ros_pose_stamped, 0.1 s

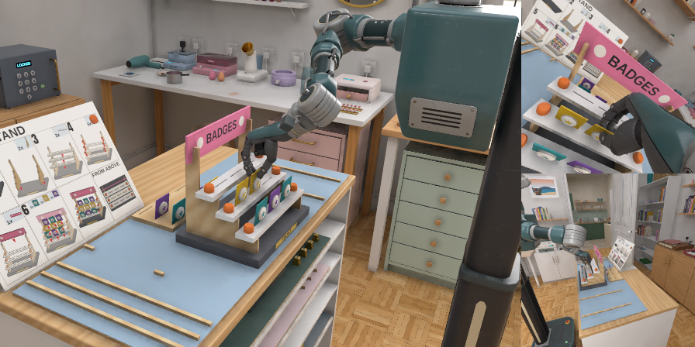R 423 1 166, 15 4 -99, 99 -4 15, 7, tips 14 35 124, 24 57 125, 6 58 125, -10 42 57, -22 41 51. Base. Camera -57 938 624, 41 -82 -40, -89 -46 4
pose: {position: {x: 0.4234, y: 0.0005, z: 0.1655}, orientation: {x: 0.718, y: 0.692, z: 0.069, w: 0.036}}
gripper: {position: 0.0073}
thumb: {thumb_x: 0.0144, thumb_y: 0.0349, thumb_z: 0.1240}
index: {index_x: 0.0242, index_y: 0.0568, index_z: 0.1253}
middle: {middle_x: 0.0064, middle_y: 0.0577, middle_z: 0.1249}
ring: {ring_x: -0.0099, ring_y: 0.0425, ring_z: 0.0566}
little: {little_x: -0.0217, little_y: 0.0414, little_z: 0.0514}
base: {forward: 0.0000, left: 0.0000, turn_left: 0.000}

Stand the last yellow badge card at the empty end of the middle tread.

pose: {position: {x: 0.4233, y: 0.0005, z: 0.1657}, orientation: {x: 0.718, y: 0.692, z: 0.069, w: 0.036}}
gripper: {position: 0.0115}
thumb: {thumb_x: 0.0145, thumb_y: 0.0340, thumb_z: 0.1240}
index: {index_x: 0.0242, index_y: 0.0600, index_z: 0.1254}
middle: {middle_x: 0.0064, middle_y: 0.0600, middle_z: 0.1250}
ring: {ring_x: -0.0099, ring_y: 0.0405, ring_z: 0.0626}
little: {little_x: -0.0207, little_y: 0.0394, little_z: 0.0574}
base: {forward: 0.0000, left: -0.0001, turn_left: 0.000}
